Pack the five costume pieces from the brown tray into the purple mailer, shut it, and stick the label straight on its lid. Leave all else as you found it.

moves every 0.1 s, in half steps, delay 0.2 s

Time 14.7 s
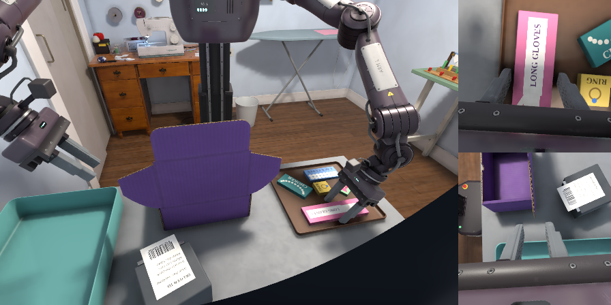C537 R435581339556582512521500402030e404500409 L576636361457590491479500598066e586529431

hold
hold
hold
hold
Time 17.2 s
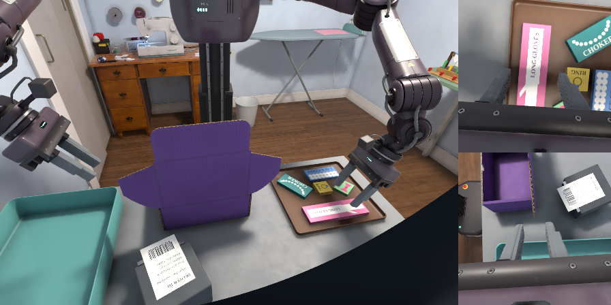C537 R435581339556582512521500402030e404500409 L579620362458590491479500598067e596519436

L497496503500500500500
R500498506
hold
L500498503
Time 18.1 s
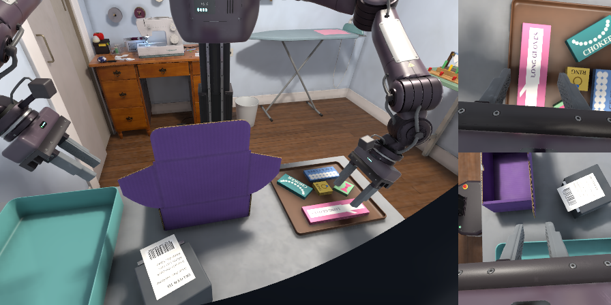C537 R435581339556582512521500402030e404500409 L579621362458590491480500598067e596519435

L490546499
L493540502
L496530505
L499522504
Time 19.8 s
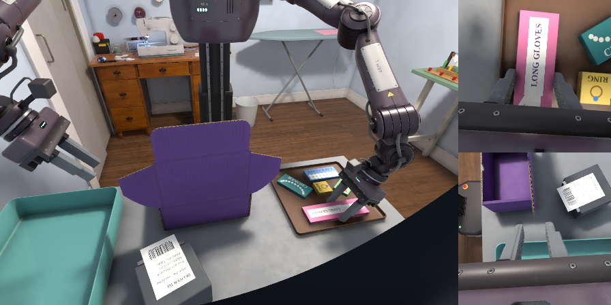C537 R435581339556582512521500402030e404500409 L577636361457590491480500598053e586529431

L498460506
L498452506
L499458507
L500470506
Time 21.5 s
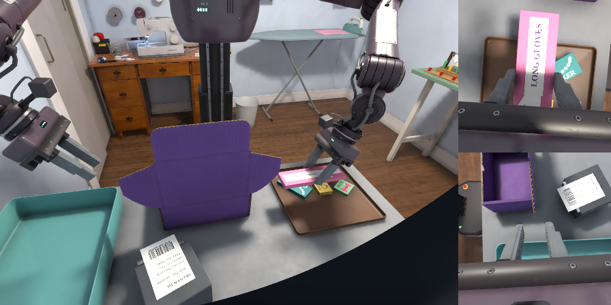C537 R435581340556582512521500402030e404500409 L556612374458590490478501597053e606515446

L393480509
L392488497
L391494489500498500500
L391498486
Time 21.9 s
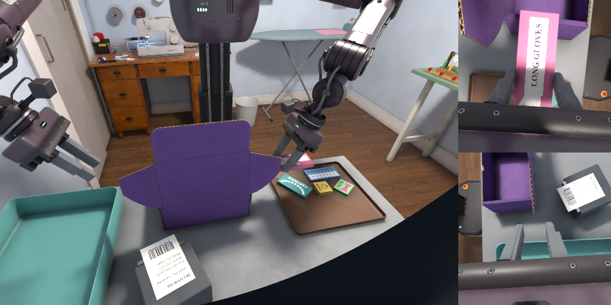C537 R435581339556582512521500402030e405500409 L533607378457590490477500597053e603515442

L391496483
L394496483499498502500
L395500484
L400510485
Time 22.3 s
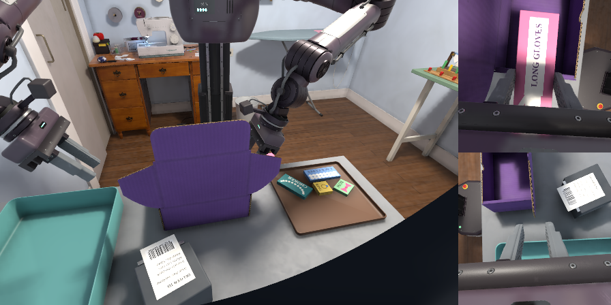C537 R435581339556582512521500402030e404500409 L509606375458590490476499597053e591519431

L409524486498498499500
L441550492
L476572498
L496584502
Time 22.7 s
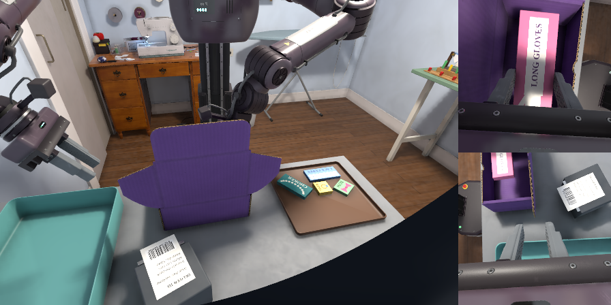C537 R435581339556582512521500402030e404500409 L487609371458590489475500597053e574523421

L503582503
L503566503
L503548503
L502534504
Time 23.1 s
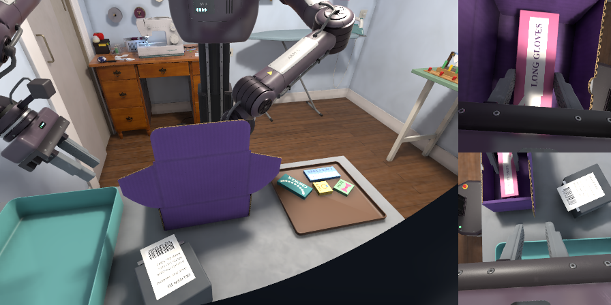C537 R435581339556582512521500402030e404500409 L483626370458590489474500597053e566531421

L503524503500500500514
L503512503
hold
hold
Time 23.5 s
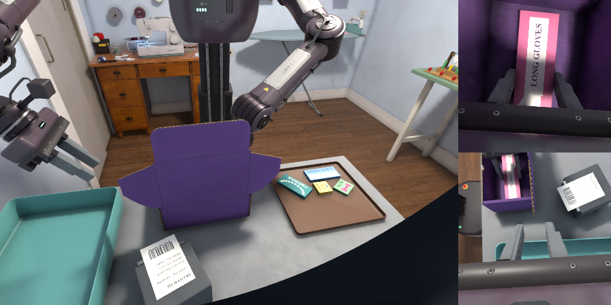C537 R435581339556582512521500402030e404500409 L483635370458590489474500597053e562536422

hold
hold
hold
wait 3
L503498503
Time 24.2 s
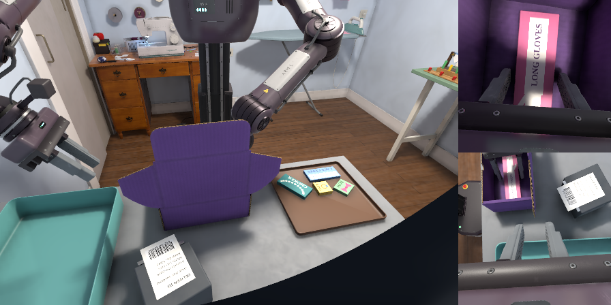C537 R435581339556582512521500402030e404500409 L484636370458590489474500597067e562536422

hold
L503498503
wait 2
L503480503
L503458503
L502430501
L505412504500500500495
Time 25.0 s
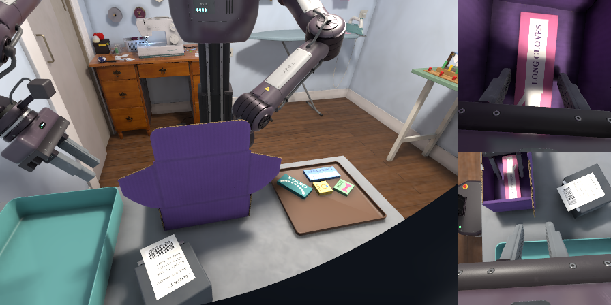C537 R435581339556582512521500402030e404500409 L484633370458590489474500597067e563535422

L519402508
L537410516
L564438523
L592468531501502498500
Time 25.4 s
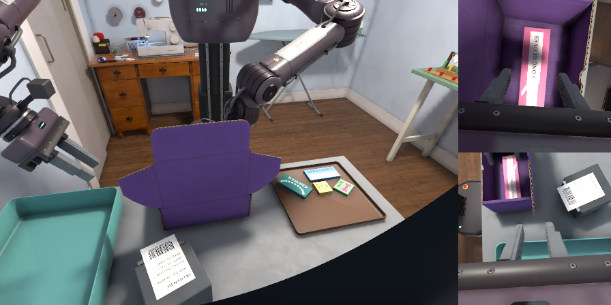C537 R435581339556582512521500402030e404500409 L487614371458590488474500597065e571527421

L605488534
L606498535
L604502536501502498500
L604504536
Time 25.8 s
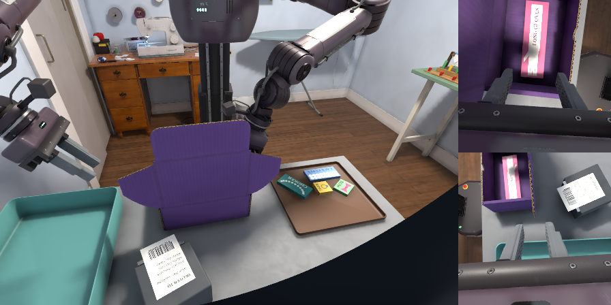C537 R435581339556582512521500402030e404500409 L506608377459590489475500597062e588520429

L605506534501502498500
L605510534
L604512536501502498500
L602516534
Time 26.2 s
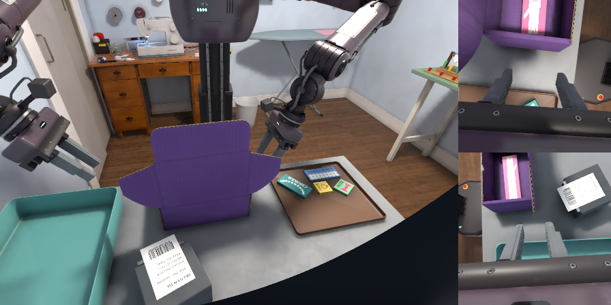C537 R435581339556582512521500402030e404500409 L529609384459591490476500597062e602518442

L602520534500502497500e529486549
L602522534
L601522533
L599526535501502498500
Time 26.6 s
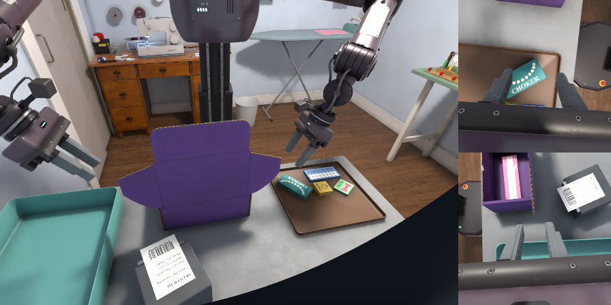C537 R435581339556582512521500402030e404500409 L552613391461591490477500597062e611515455

L599524532
L592522531
L573518525501500498500
L548512517
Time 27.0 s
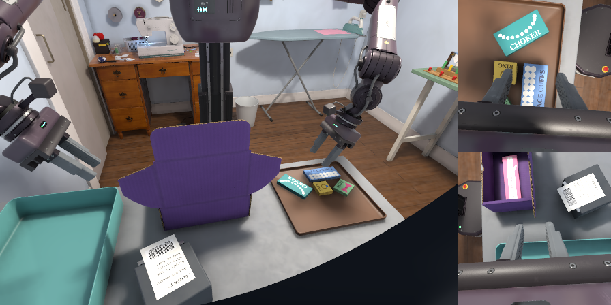C537 R435581339556582512521500402030e405500409 L574618398461592491478500598062e616514466

L523504509
L505500504
hold
hold
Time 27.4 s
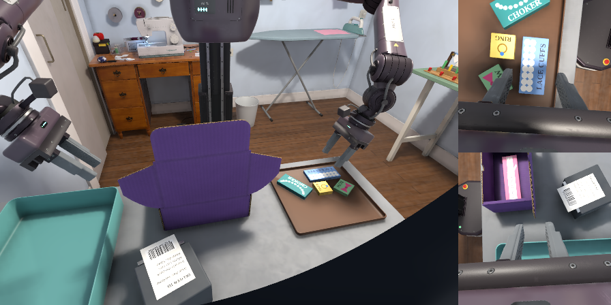C537 R435581339556582512521500402030e405500409 L583621401461592492478500598062e617513469

hold
hold
L496498502
hold
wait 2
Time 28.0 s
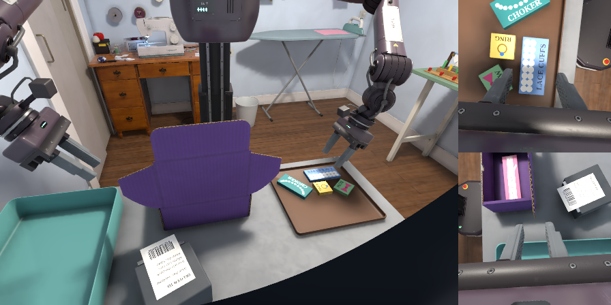C537 R435581339556582512521500402030e405500409 L583621401461592492478500598062e617513469

L493516499
L488534498498502499500
L487544500
L488544498
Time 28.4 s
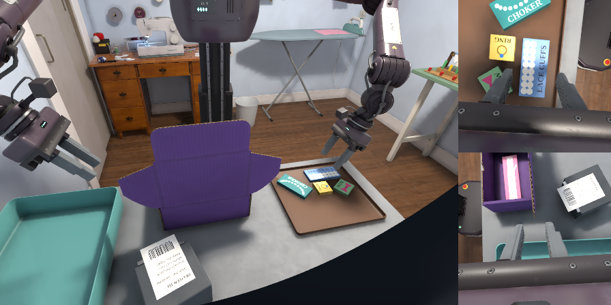C537 R435581339556582512521500402030e405500409 L582623400461592492479500598062e616514468

L493538499
L496530502
L500522503
L500518503
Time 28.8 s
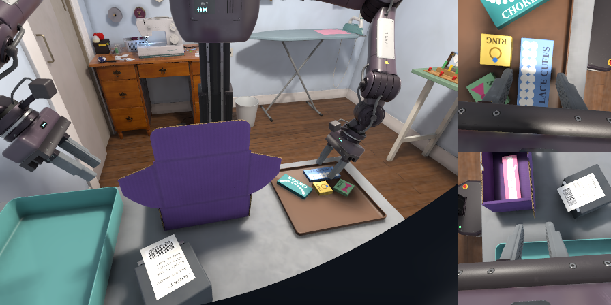C537 R435581339556582512521500402030e405500409 L580633400462592491479500598062e614518464

hold
L499502502
hold
L497498503500500500475
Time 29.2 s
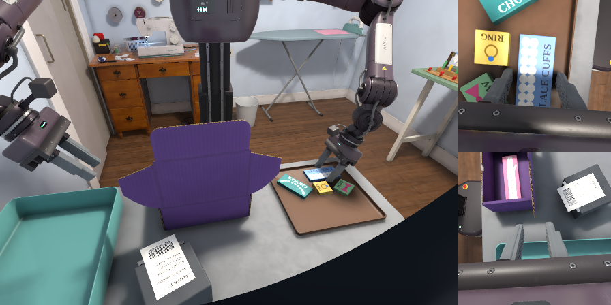C537 R435581339556582512521500402030e405500409 L580636400462592491479500598062e613520462

hold
hold
hold
hold
hold
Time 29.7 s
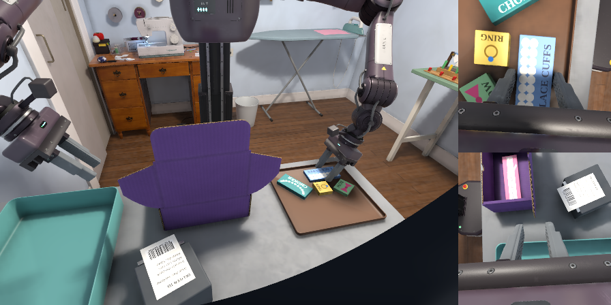C537 R435581339556582512521500402030e405500409 L580636400462592491479500598050e613520462

L499492502
L499480502
L499468502
L499456502
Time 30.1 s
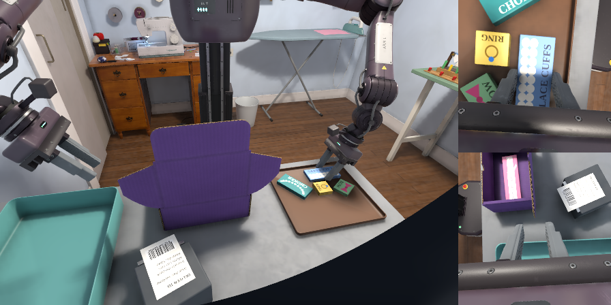C537 R435581339556582512521500402030e405500409 L580635400462592491479500598048e613520462

L499456502
L500464503
L499478502
L499490502
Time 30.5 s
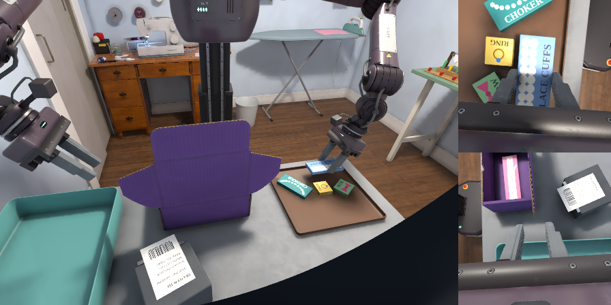C537 R435581339556582512521500402030e405500409 L580627400462592491479501598048e615517466

hold
hold
L480490496
L457482489e494496476
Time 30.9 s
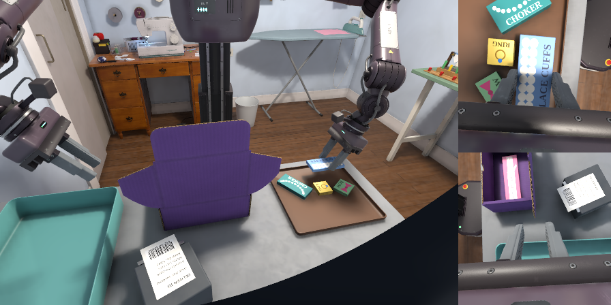C537 R435581339556582512521500402030e405500409 L580625400462592492479500598048e616516467

L432472481501498498500
L414466474
L404462471
L403462472500498500500
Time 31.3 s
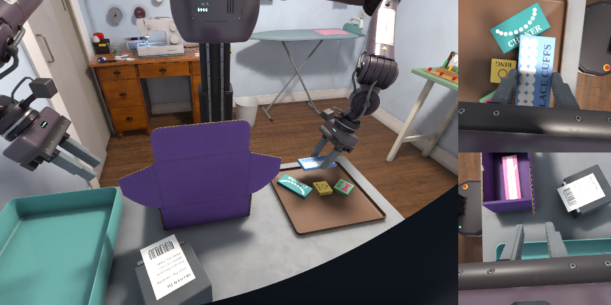C537 R435581339556582512521500402030e405500409 L569621396462592492478500598048e615515464

L401462474
L403464472
L401468471499498502500
L400474473e456502434
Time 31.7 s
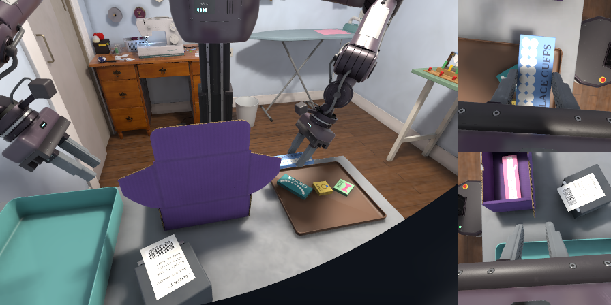C537 R435581339556582512521500402030e405500409 L548613390463592491477500597048e611515455

L398480471
L398484468498498499500
L400488470
L400492470
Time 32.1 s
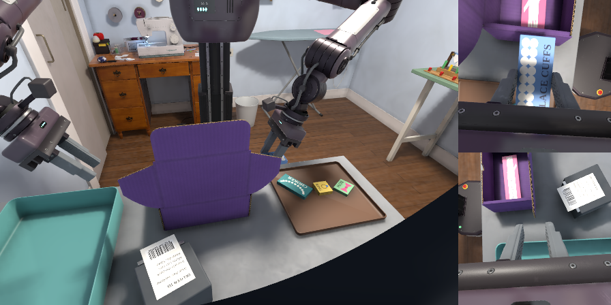C537 R435581339556582512521500402030e405500409 L526608383462592491476500597048e602516441

L398496471
L398498471499498502500
L400504473
L407514473500498500500
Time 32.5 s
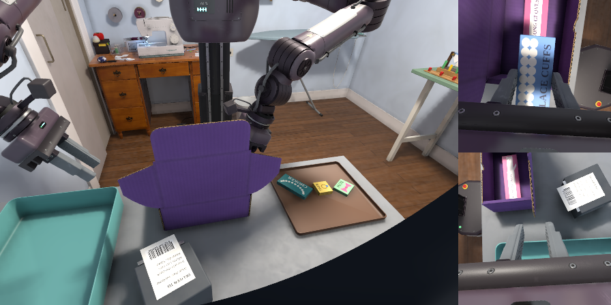C537 R435581339556582512521500402030e404500409 L503607376463592491476500597048e587519428

L432538481
L461564490
L487578497
L502578501
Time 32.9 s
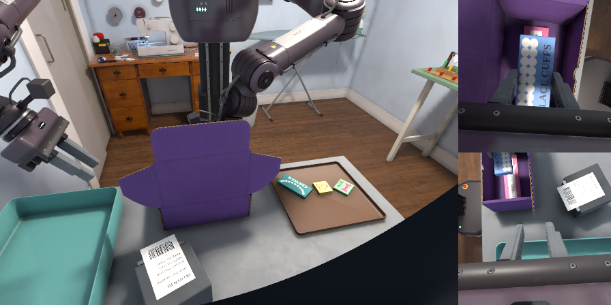C537 R435581339556582512521500402030e404500409 L485613370463592491474500597048e569523420

L506564502
L503548503
L502534504
L502524504498500499514
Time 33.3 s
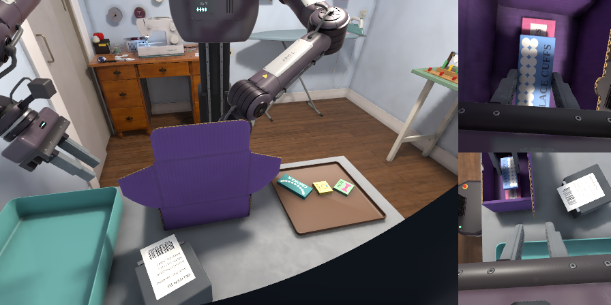C537 R435581339556582512521500402030e404500409 L484629370463592490474500597048e563531420

hold
L503500503
L503500503
hold
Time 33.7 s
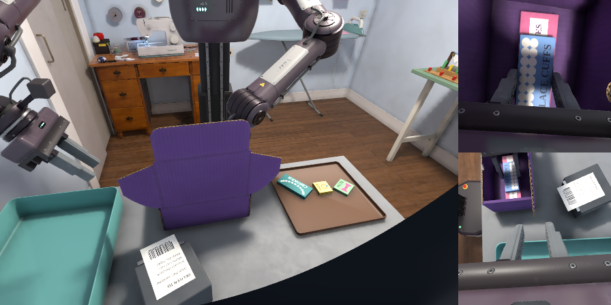C537 R435581339556582512521500402030e404500409 L484633370463592490474500597049e561533421

hold
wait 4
L506498502
hold
hold
